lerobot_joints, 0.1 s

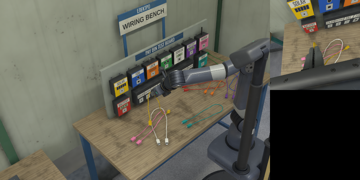R joints -61 10 80 -40 65 64, 399 340 284, 71 7 -70, 11 -99 1, 2. Torso joints 405. Base. Camera -602 1150 1242, 67 -46 -58, -62 -78 -8
{"j1.pos": -60.7, "j2.pos": 10.0, "j3.pos": 80.5, "j4.pos": -39.7, "j5.pos": 65.3, "j6.pos": 63.5, "grip.pos": 2, "t1.pos": 405.5, "forward.pos": 0.0, "left.pos": 0.0, "turn_left.pos": 0.0}

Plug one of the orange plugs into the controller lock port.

{"j1.pos": -59.9, "j2.pos": 7.1, "j3.pos": 78.1, "j4.pos": -38.4, "j5.pos": 63.2, "j6.pos": 55.6, "grip.pos": 0, "t1.pos": 405.5, "forward.pos": 0.0, "left.pos": 0.0, "turn_left.pos": 0.0}
